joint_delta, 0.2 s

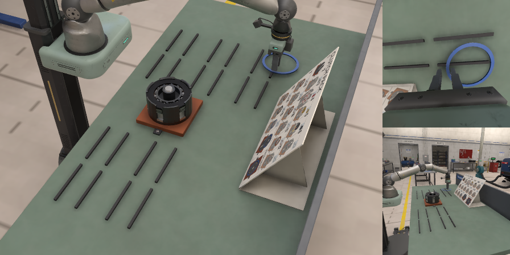R joints -12 65 1 42 -4 74 14, 737 140 45, -1 -6 -100, 1 100 -6, 22. Torso joints 520. Base. Camera 1007 -1242 1178, -28 63 -73, 92 39 -1

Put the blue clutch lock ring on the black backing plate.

R500522501482501500500500 B500500500
